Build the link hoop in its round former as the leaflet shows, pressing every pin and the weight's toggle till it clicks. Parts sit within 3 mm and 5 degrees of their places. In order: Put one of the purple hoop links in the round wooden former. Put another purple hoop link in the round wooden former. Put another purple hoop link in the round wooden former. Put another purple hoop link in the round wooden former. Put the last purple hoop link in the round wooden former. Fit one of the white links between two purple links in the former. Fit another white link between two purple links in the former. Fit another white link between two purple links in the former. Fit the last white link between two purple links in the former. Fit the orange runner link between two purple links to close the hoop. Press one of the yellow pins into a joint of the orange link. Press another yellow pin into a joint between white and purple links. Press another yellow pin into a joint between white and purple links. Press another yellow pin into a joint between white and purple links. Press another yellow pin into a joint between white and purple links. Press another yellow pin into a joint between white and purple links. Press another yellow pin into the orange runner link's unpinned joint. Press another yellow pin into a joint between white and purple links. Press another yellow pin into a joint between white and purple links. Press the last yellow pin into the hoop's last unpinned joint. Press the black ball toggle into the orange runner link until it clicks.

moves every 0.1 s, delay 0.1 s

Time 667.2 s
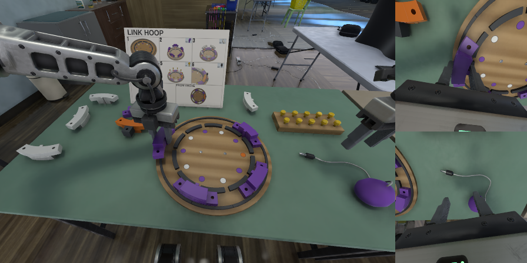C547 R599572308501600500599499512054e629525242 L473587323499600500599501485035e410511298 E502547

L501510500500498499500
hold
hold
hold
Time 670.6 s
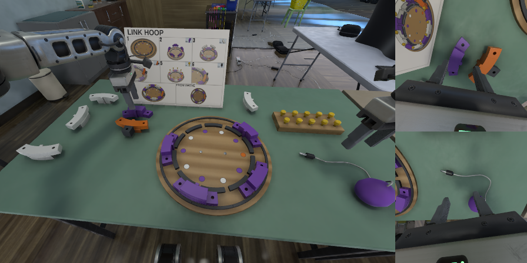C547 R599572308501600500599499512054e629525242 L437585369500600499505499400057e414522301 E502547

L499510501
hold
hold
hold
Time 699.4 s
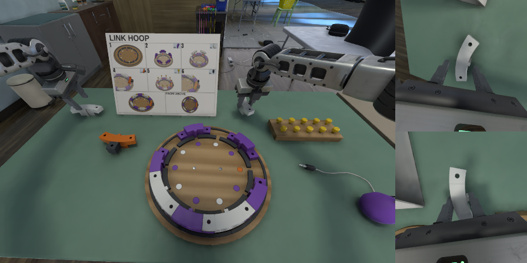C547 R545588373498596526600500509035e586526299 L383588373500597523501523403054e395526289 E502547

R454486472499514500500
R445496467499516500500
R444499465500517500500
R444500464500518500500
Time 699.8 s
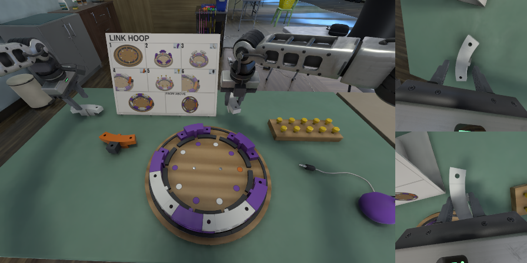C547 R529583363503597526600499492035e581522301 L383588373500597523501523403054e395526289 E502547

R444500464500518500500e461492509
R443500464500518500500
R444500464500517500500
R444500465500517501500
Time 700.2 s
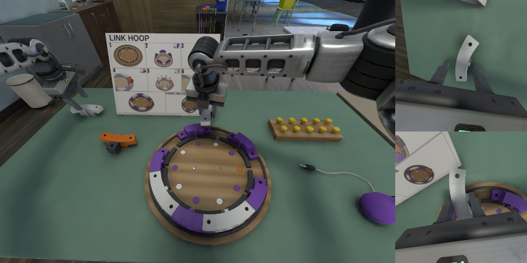C547 R505582347510596525594499466035e565520305 L383588373500597523501523403054e395526290 E502547

R445501466500517501500
R452502470500515500500
R461505475500512500500
R478510486500507501500
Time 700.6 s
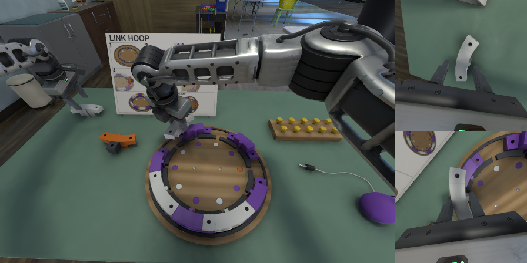C547 R482583333515596522583499445035e544520304 L383588373500597523501523403054e395526290 E502547

R492514495
R500511500
hold
hold
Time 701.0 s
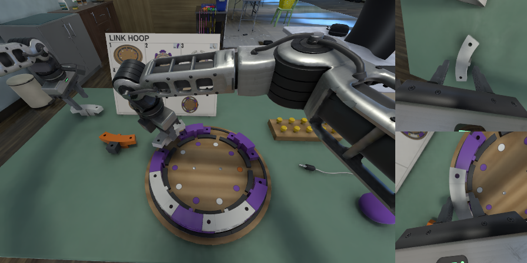C547 R476588329516597521580500440035e538523303 L383588373500597523501523403054e395526289 E502547

hold
R501505500
R501510500500501500500
R501512500
R501510500
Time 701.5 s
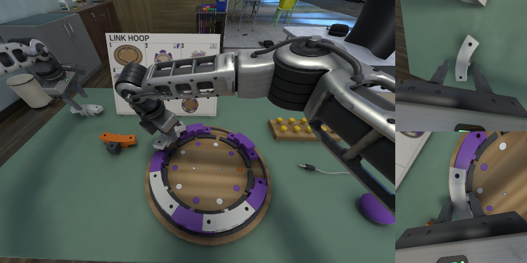C547 R477590329516597520579500439035e538525303 L383588373500597523501523403054e395526290 E502547

R502506499
R502504498
R502505498
R501506498
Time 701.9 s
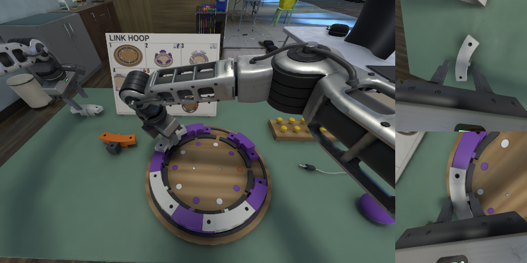C547 R477593329516597521579500439035e538526304 L383588373500597523501523403054e395526290 E502547

R501507499
R500507500
hold
hold
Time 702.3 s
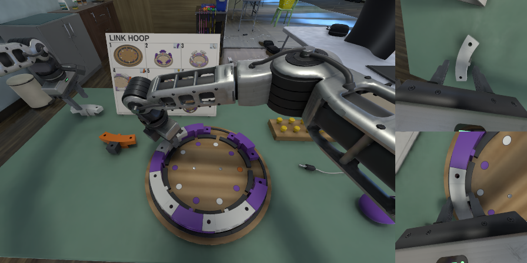C547 R478596328516597521579500439035e539528304 L383588373500597523501523403054e395526289 E502547

hold
R500501500500500500519
hold
hold
hold
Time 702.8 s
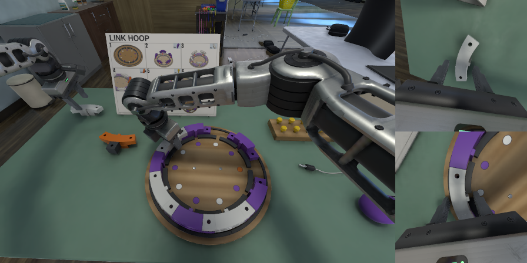C547 R478596328516597521579500439054e538528304 L383588373500597523501523403054e395526289 E502547

R500494500 L500506500
R500484500 L501516500500499500500
R507475499 L502523500
R519468497499501501500 L501523500
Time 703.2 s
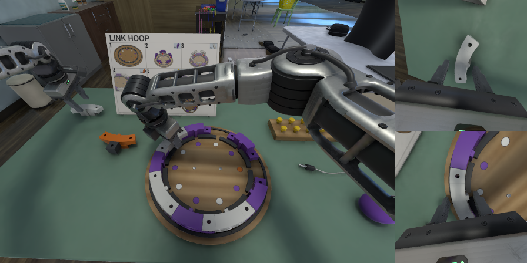C547 R478593328516597521579500439054e539526304 L383591373500597523501523403054e395527290 E502547

R537471494498501501500 L501517500499500500460
R554482490497502502500 L501508500500500500460
R565491488496502502500 L501502499500500500460
R568495489496502502500
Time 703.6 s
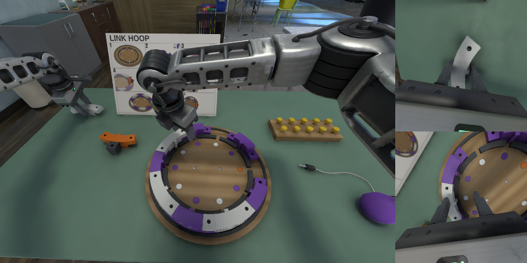C547 R492582326514597519578500438054e555519305 L383597373500597523502523403036e397530291 E502547

R568495488496502502500
R568494488496503502500
R567494488496503502500 L499501500
R567494488496502502500 L499492500
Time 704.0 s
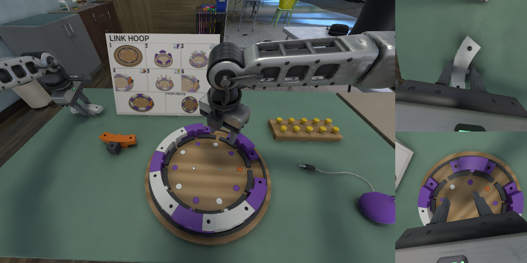C547 R521579321511598514576500435054e585518299 L383597373500597523502523403036e396530291 E502547

R568494488496502503500e560501454 L503479499
R569493487496502503500e553502449 L511465497500501500500
R569493487496502502500e547503445 L526465494499502500500
R568494488496503502500 L544478490497504500500
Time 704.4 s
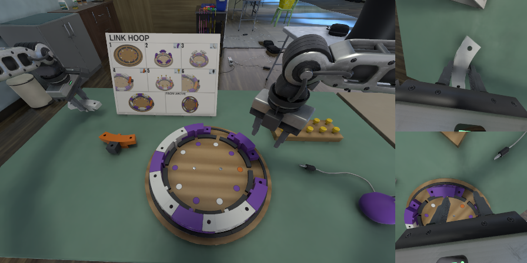C547 R550576316507599508574501433054e611519280 L385589372500597523501523403035e394526289 E502547

R568494488496503502500 L557490487497504500500e497485496
R567493488497502502500 L564497485497505500500e501487499
R562494488497502502500 L565499485497505500500
R554495490497502502500 L565500485496505499500
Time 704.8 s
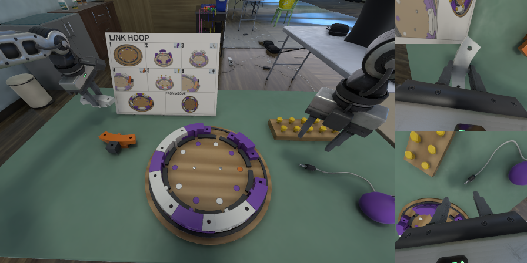C547 R579573311503600503572500431054e626522256 L407582367500598519495519402035e393519287 E502547

R543496493 L565500485496505499500
R530497495499501501500 L566500485497505500500
R518498497 L566500485497505500500
L565500485497505500500e528493518
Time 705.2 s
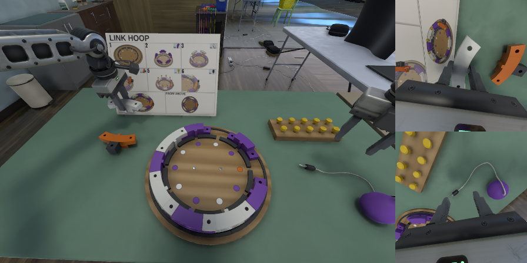C547 R597571307500600500571500429054e629525243 L435583361501599514488514402035e399517292 E502547

R502500500 L564500485496505500500e533493519
L564499486497505500500e536495519
L565500485497505500500
L565500485497505501500
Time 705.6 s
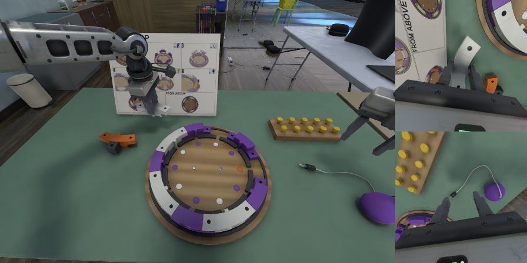C547 R599571307500600500570500429054e629525242 L463582355502600509481509402035e412514300 E502547

L565500485497505501500
L565499485497505500500
L564500485497505500500
L563500485497505501500
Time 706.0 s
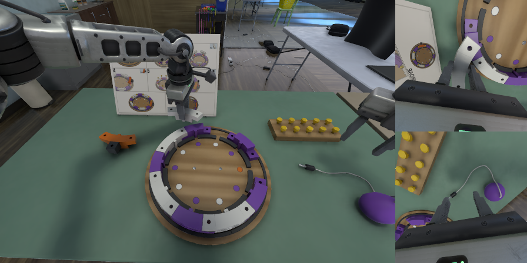C547 R599571307500600500570500429054e629525242 L491583349501600504474504404035e432515306 E502547

L558501486498504501500
L550504488498504500500
L534509493
L515514497
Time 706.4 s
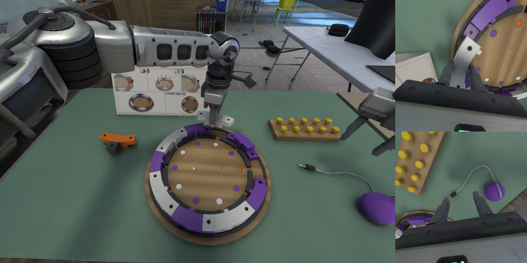C547 R599571307500600500570500429054e629525242 L516583343500600500468500405035e454518307 E502547

L503513500500500500500
hold
L500501500
hold
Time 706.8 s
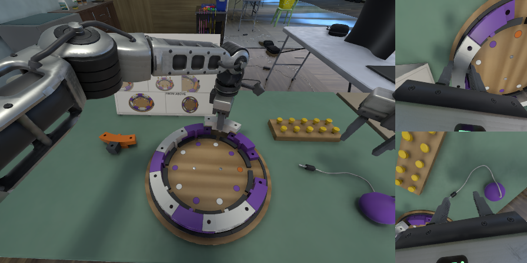C547 R599571307500600500570500429054e629525242 L520588342500600499467499406035e458521307 E502547

hold
hold
L499500500502500500500
L498500500503501499500
L498503500
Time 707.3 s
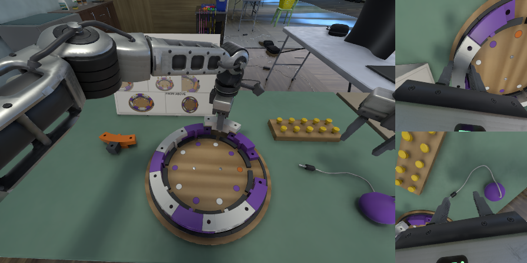C547 R599571307500600500570500429054e629525242 L519588342500600501467501406035e458521307 E502547

L499506500
L500508500
L500508500
L500507498
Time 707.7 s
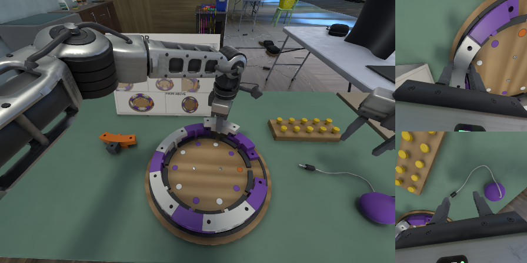C547 R599571307500600500570500429054e629525242 L519590342501600502466502406035e456522307 E502547

L499504497e500497500
L499504498
L499505499
L500508499
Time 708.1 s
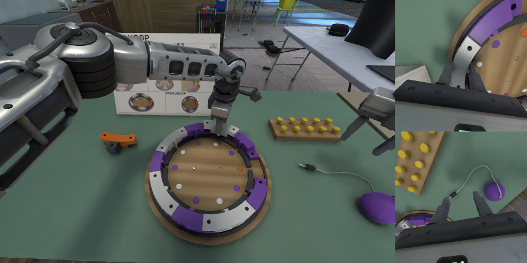C547 R599571307500600500570500429054e629525242 L519592341501600502466502406035e456522307 E502547

L500507500
L500504500
hold
hold
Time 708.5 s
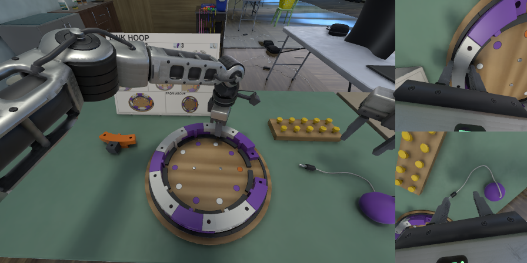C547 R599571307500600500570500429054e629525242 L519595341501600502466502406035e456523307 E502547

R496503508500499500500 L500501500500499500519
R491506517500498500494 L500499500
R485510530500497500500 L500491500500500500500
R480513540500496500495 L498481500500500500503
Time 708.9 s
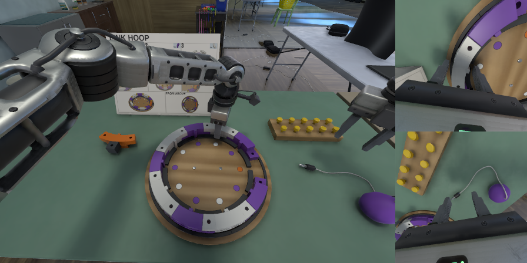C547 R596573314500600500572500431048e628524250 L519593341501600502467503406054e456522307 E502547

R476516548500495500500e482492550 L484478498500499500500
R473517553500494500495e476495554 L467481495499498500506
R472516554500494500500e471499553 L450489494499497500500
R473517552501494500497 L440496492499496500505
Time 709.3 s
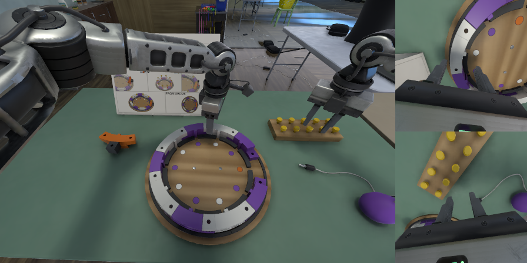C547 R586580333500600499577499436038e621522266 L509586340501600502469502405063e448517307 E502547

R478515546501495500500 L435500491499495501500
R481512538501496500500 L435500490499495501506
R488510526501497500500 L435501490499495500500
R493509515 L434501490499495500505
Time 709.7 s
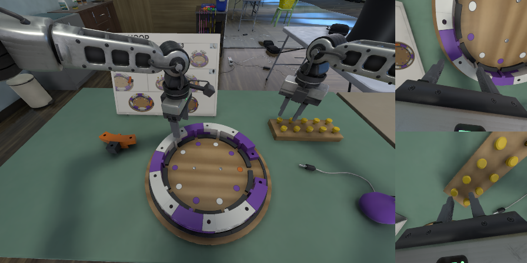C547 R577586350500600499581499442035e608524284 L482586336500600502475502403074e423513304 E502547

R497505506 L434501490499495501500e449498473
L435500491499496501506e452499469
L436500491499496500500e455502466
L438501491499495500503
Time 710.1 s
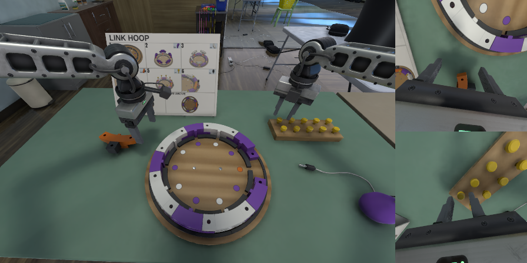C547 R576588353500600500582500442035e604525287 L455586332500600501482501402085e400513292 E502547

L445501492499496501500
L455501493499497501500
L471505496
L486510498
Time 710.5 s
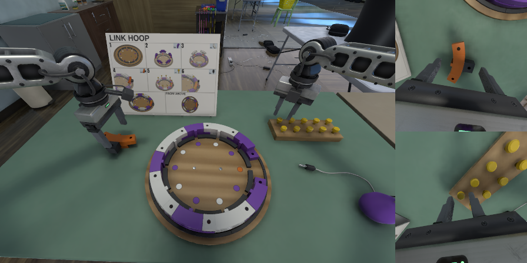C547 R576588353500600500582500442035e605525287 L432587328501600500487500401088e384516276 E502547

L495509500500499501500
hold
hold
hold
L500510499
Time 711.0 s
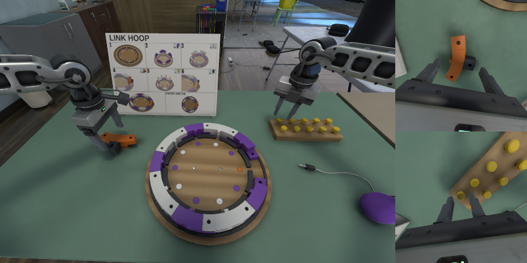C547 R576588353500600500582500442035e605525287 L431589328500600500488500401088e384517276 E502547

L500520498499499500500
L500523497
L500519499500499499460
L500511500501500499460
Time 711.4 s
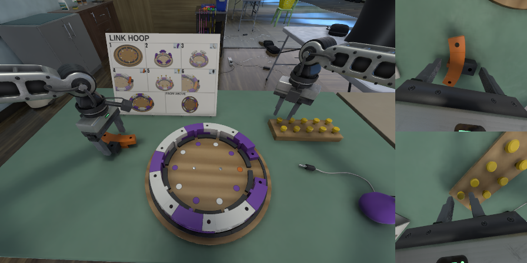C547 R576588353500600500582500442035e605525287 L431597327500600499489499401088e384520277 E502547

L500504500500500500460
L500501500500500500490
R500501501 L500500500500500500490
L500492500500500500490e500495499
